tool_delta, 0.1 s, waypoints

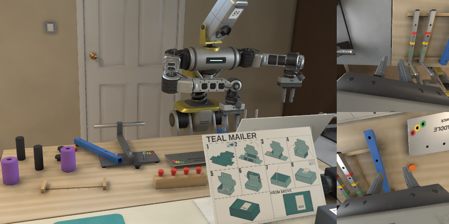R 311 551 1635, -1 100 0, -93 -1 -37, 52. L 632 454 1832, 1 100 0, -99 1 -11, 30. Base. Camera 670, 1 28 96, 100 -4 0

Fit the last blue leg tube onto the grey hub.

R507449498501500504499 L501500500500499498500 B500500500
